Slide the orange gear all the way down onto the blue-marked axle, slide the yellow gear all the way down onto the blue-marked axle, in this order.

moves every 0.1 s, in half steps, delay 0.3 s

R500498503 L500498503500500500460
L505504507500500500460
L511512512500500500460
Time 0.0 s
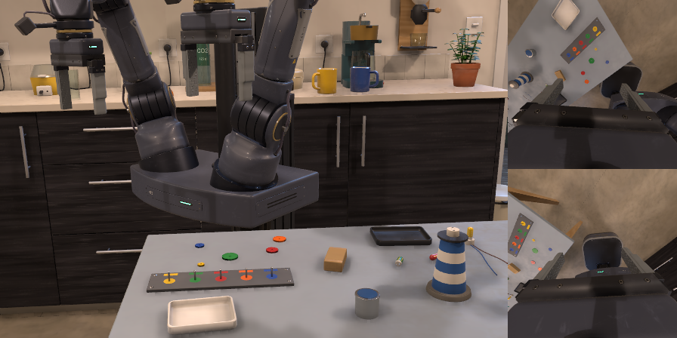C515 R418533492500600500425500567110e413472570 L485524456500600500425500566110e524465524

L523528523500500500460
L537544534500500500460
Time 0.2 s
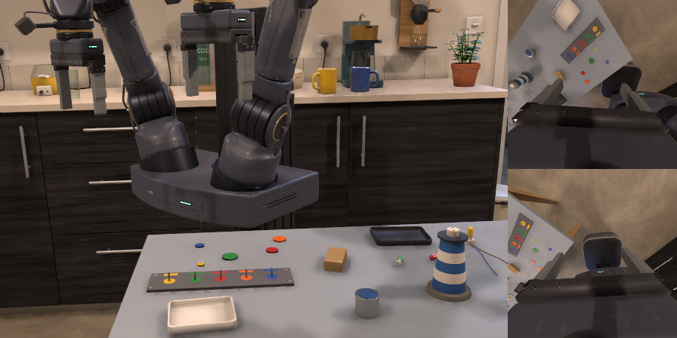C515 R419533492500600500425500567110e413472570 L485524457500600500425500567110e524465524

L545558540500500500460
L550568543
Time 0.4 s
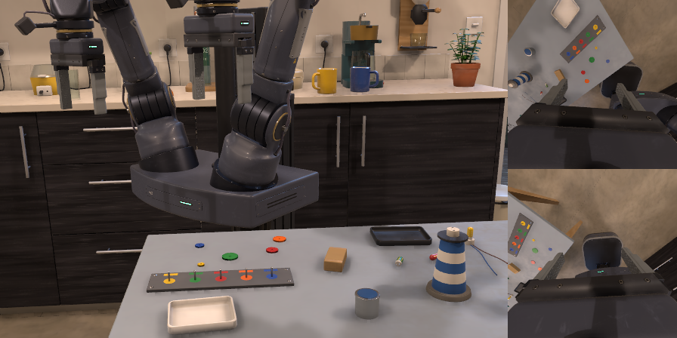C515 R419533492500600500425500567110e413472570 L487526458500600500425500566086e525465525

L547572540
L545578540
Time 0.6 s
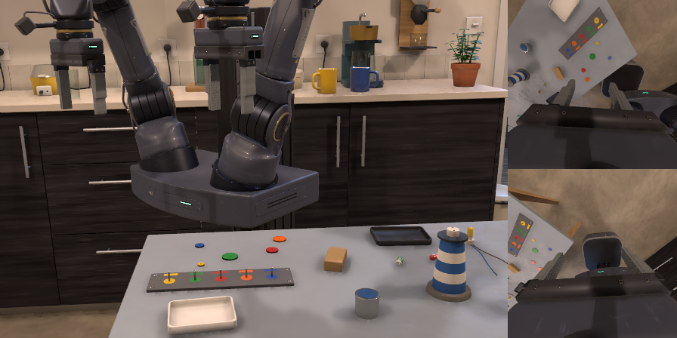C515 R419533492500600500425500567110e413472570 L491531462500600500425500566057e527465529

L540582537
L538584533
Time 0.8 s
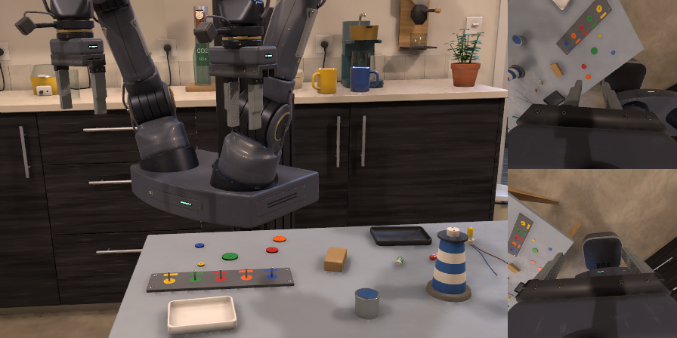C515 R419533492500600500426500567110e413472570 L496539466500600500425500566039e529465534

L533588529
L529590525
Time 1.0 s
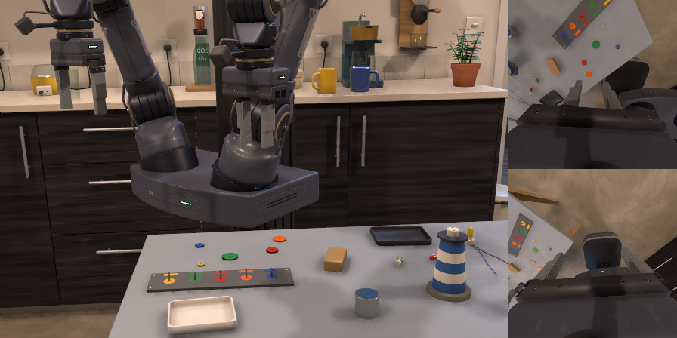C515 R419533492500600500426500567110e413472570 L502550470500600500425500567039e531465538

L522588520
L516586518
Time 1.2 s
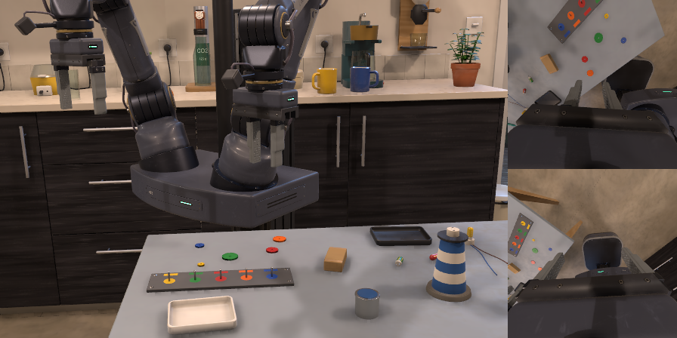C515 R419533492500600500426500567110e413472570 L505558473500600501425500566039e531465538

L510576513
L507562508497500500500
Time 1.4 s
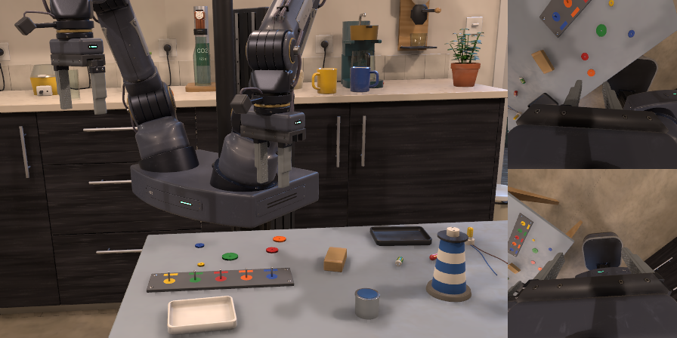C515 R419533492500600500426500567110e413472570 L507568475500600501425500567039e530465537

L503544502
L502530504
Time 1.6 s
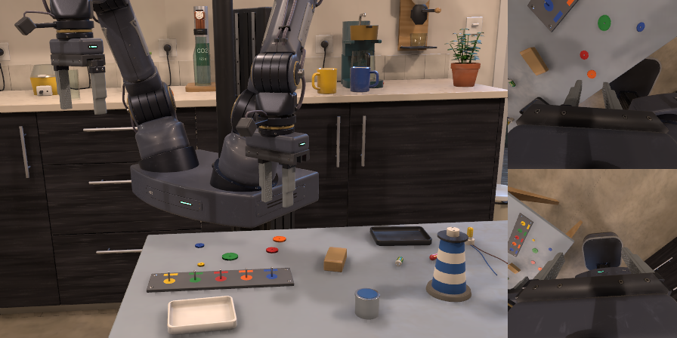C515 R419533492500600500426500567110e413472570 L509579477500600501425499567039e526465529

L500516503
hold
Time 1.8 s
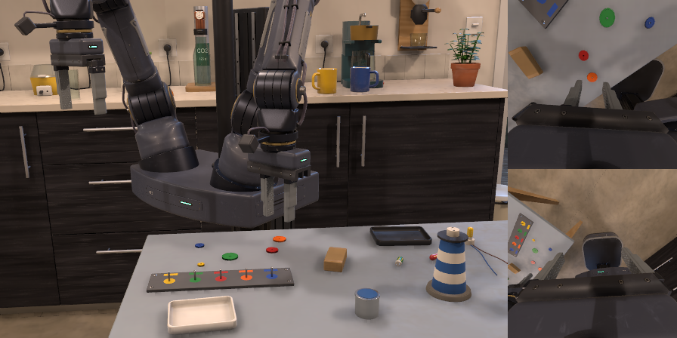C515 R419533492500600500425500567110e413472570 L510583477500600500425500566039e525465527

hold
hold
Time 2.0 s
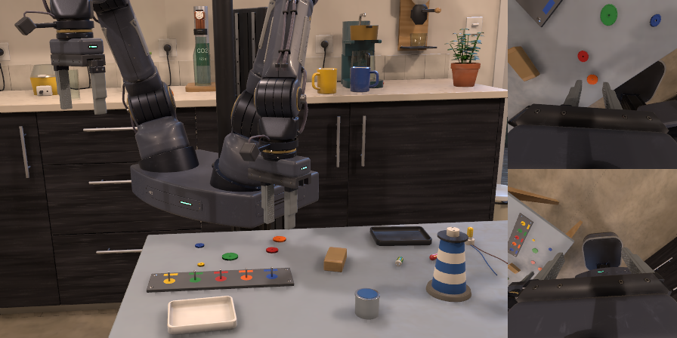C515 R419533492500600500425500567110e413472570 L510586477500600500425500567039e523466523

hold
hold
L498496503
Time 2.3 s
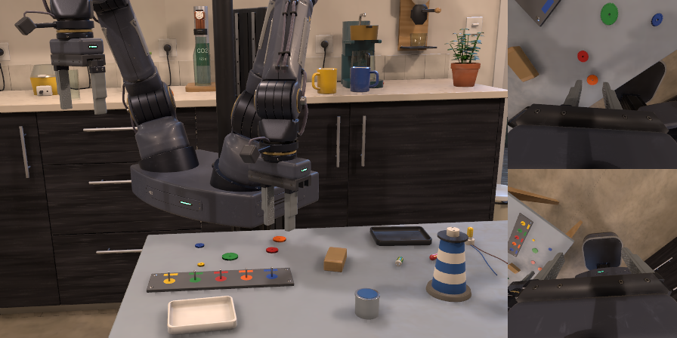C515 R419533492500600500426500567110e413472570 L510586477500600500425500567039e523466523

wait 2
L500500503
L502510501
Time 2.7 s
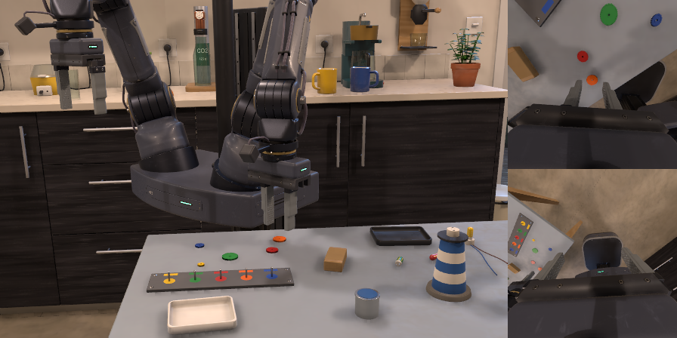C515 R419533492500600500426500567110e413472570 L509586477500600500425500567039e524465523

L502520501
L502524501
L500522503
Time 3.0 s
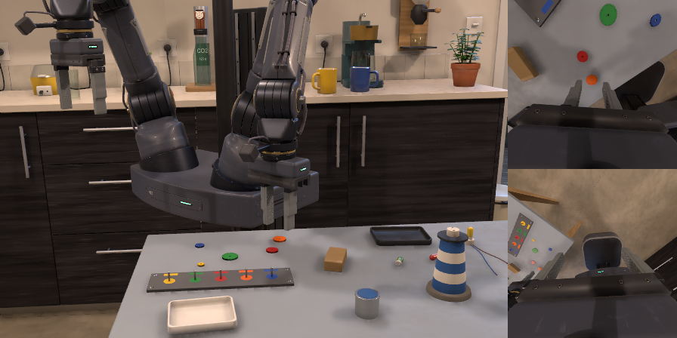C515 R419533492500600500426500567110e413472570 L509586477500600500425500567039e524465523

L500516503
L499510502
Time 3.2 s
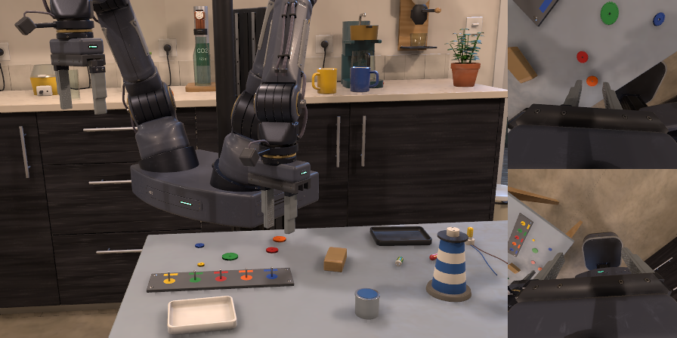C515 R419533492500600500426500567110e413472570 L510588477500600500425500567039e523466521

hold
hold
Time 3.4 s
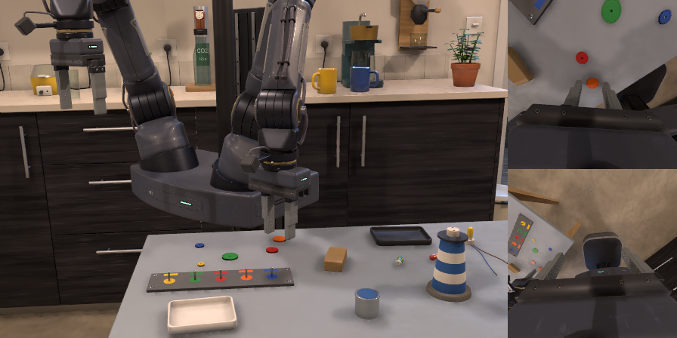C515 R419533492500600500426500567110e413472570 L510591477500600500425500567039e521467518

L500498503
L500498503500500500461
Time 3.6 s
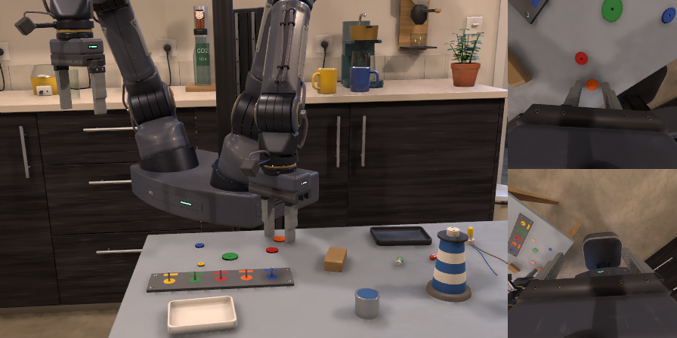C515 R419533492500600500426500567110e413472570 L510593477500600500425500567039e521467516

hold
hold
hold
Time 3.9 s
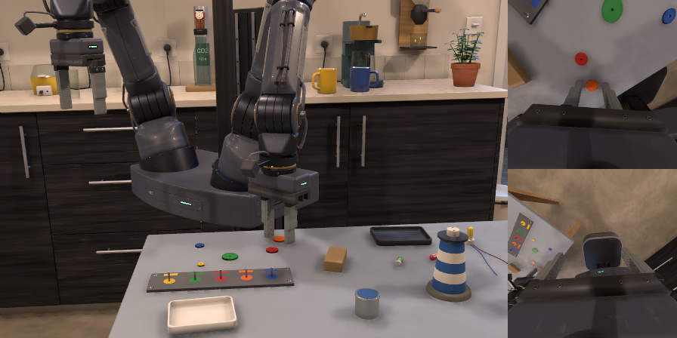C515 R419533492500600500426500567110e413472570 L509593477500600500425500567039e521467516

hold
hold
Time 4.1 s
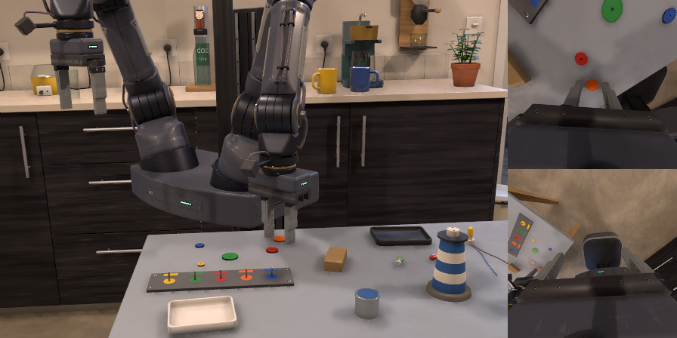C515 R419533492500600500426500567110e413472570 L510593477500600500425500567032e521467516

hold
hold
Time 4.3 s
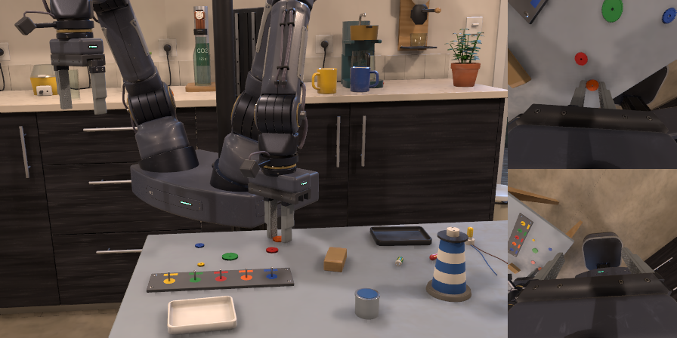C515 R419533492500600500426500567110e413472570 L510593477500600500425500567024e521467516

L500488500500502500500
L500472497500506500500
L496456482500514500500
L494448462500518500500
L491458437500522500500
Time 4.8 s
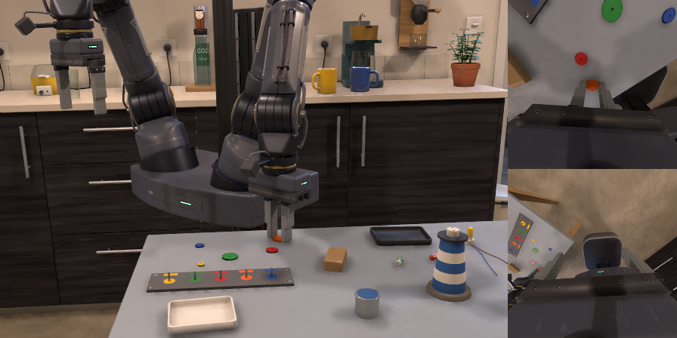C515 R419533492500600500426500567110e413472570 L510592477500600500426500567024e521467517

L491476419500524500500
L489488407500526500500
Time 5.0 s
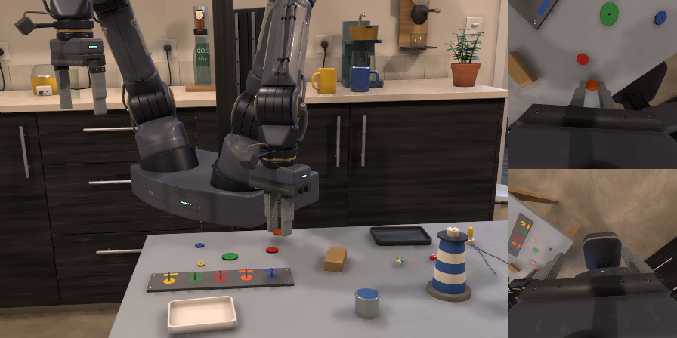C515 R419533492500600500426500567110e413472570 L509588475500600500429500570024e522466520

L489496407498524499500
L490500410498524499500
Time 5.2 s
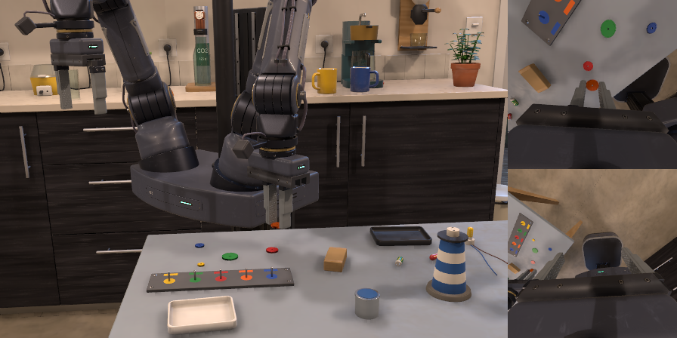C515 R419533492500600500426500567110e413472570 L509583469500600500434500575024e522466520

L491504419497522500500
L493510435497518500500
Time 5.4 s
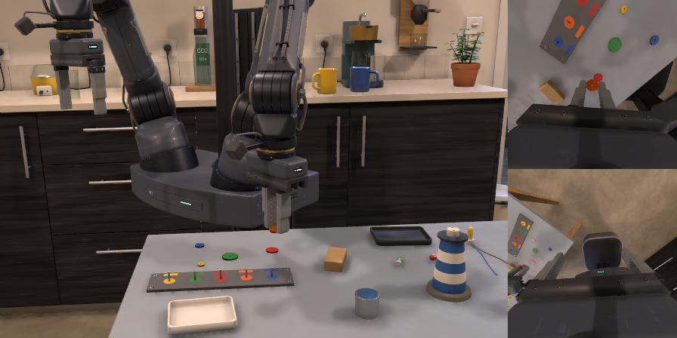C515 R418533492500600500426500567110e413472570 L507582459500600501442499581024e519468513

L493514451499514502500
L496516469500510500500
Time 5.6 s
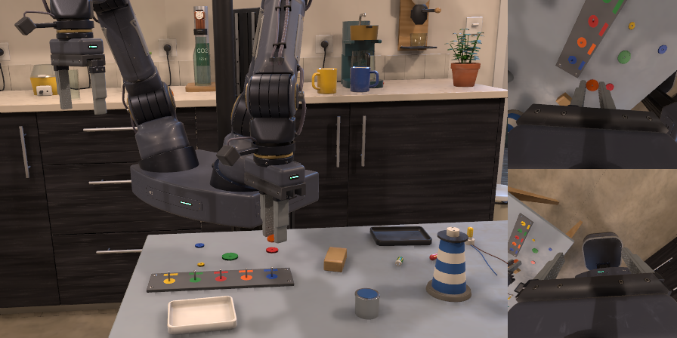C515 R419533492500600500425500567110e413472570 L506582449500600501449500586024e517470506

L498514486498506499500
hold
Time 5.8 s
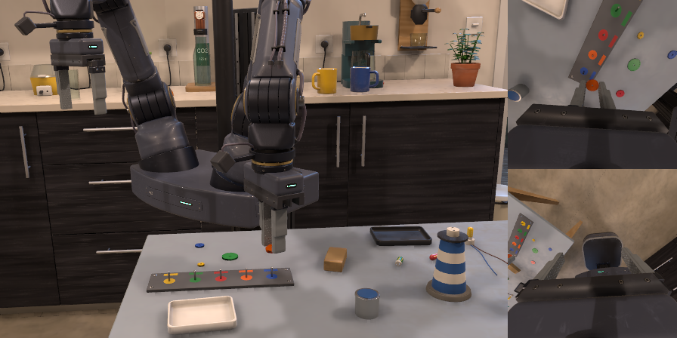C515 R419533492500600500425500567110e413472570 L505583440500600500457500590024e514475498

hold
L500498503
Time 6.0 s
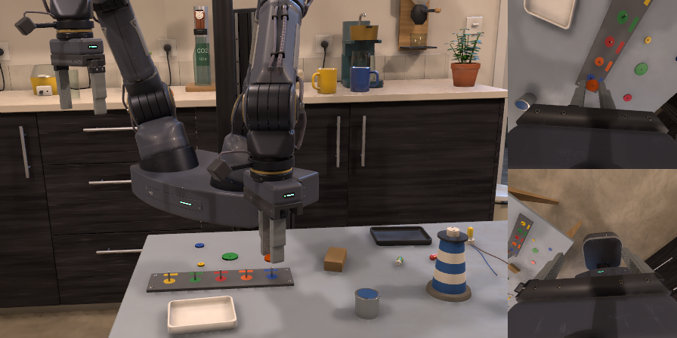C515 R419533492500600500426500567110e413472570 L505585437500600500459500591024e514475497

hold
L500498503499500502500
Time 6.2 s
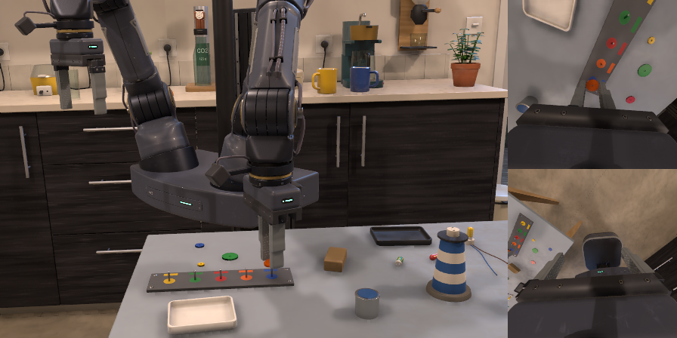C515 R419533492500600500425500567110e413472570 L505586437500600500460500592024e513476496

L500498503497500508500
L499496502493500515500
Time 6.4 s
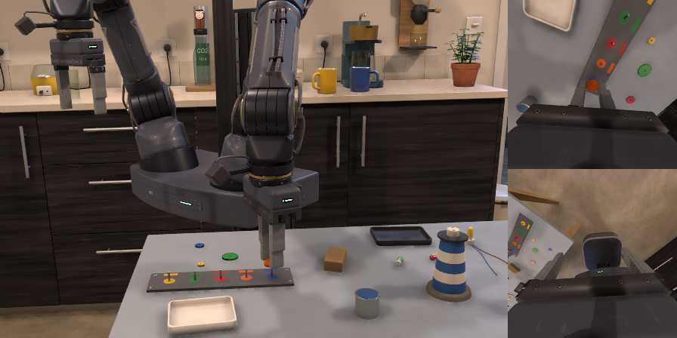C515 R419533492500600500426500567110e413472570 L505586437500600500460500592024e513476496

L499496502492500519500
L500498503494500518500
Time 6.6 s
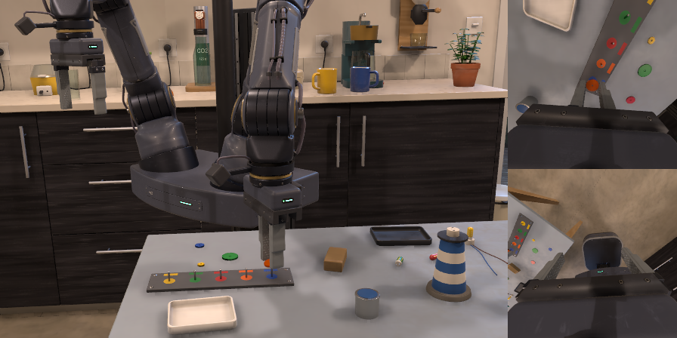C515 R418533492500600500426500567110e413472570 L505586437499600499460501592024e514476496

L500502503496500512500
L500504503
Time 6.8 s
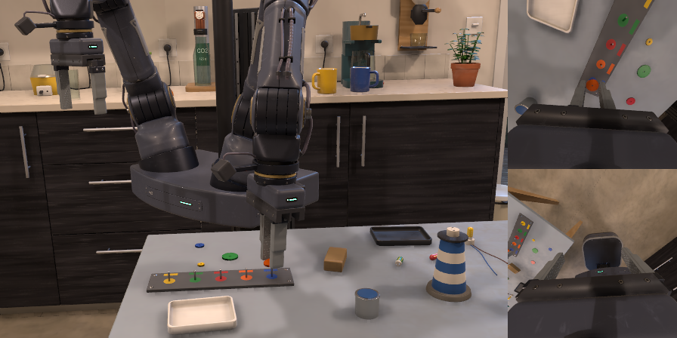C515 R419533492500600500426500567110e413472570 L505586436493600496460501592024e515475497

L499504502
L500502503
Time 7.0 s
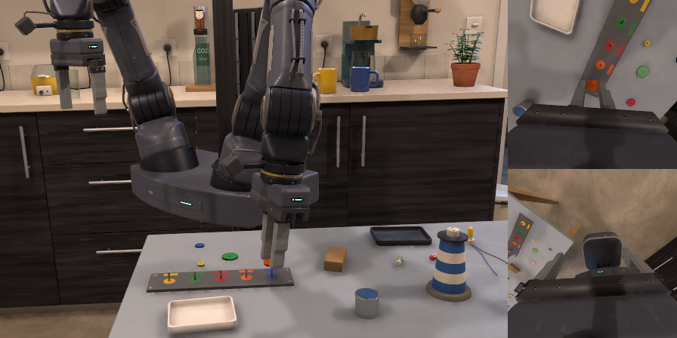C515 R419533492500600500426500567110e413472570 L505586437486599494460500592024e518475498

L500502503
L500502503
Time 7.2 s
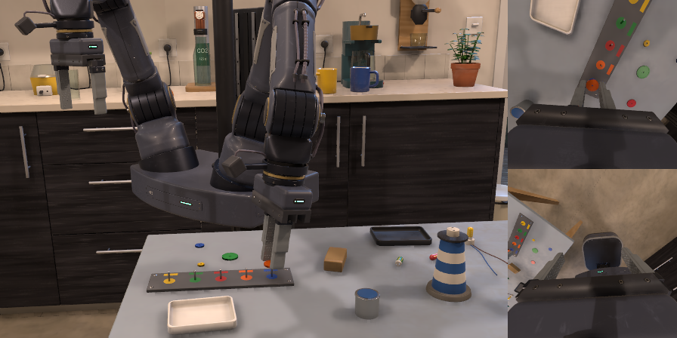C515 R419533492500600500426500567110e413472570 L505587437486599494460500592024e518475498

L500502503
hold
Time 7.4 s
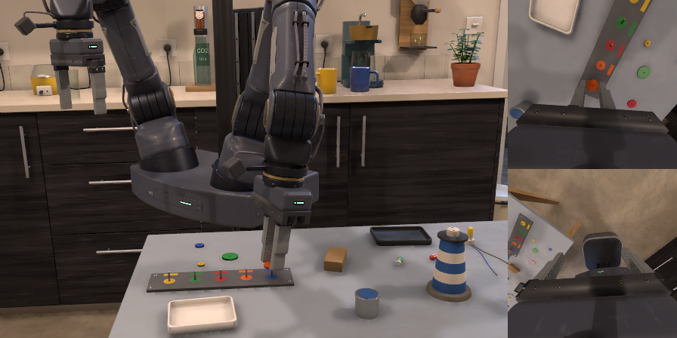C515 R419533492500600500426500567110e413472570 L505587437486599494460500592024e518476497

L499500504
hold
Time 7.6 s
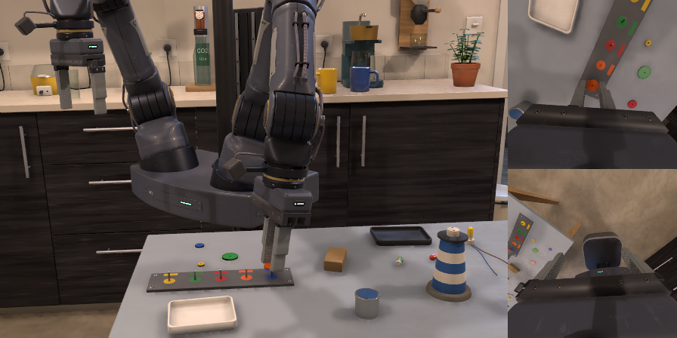C515 R419533492500600500426500567110e413472570 L505588437486599494460500592024e518476497

hold
L500500503
hold
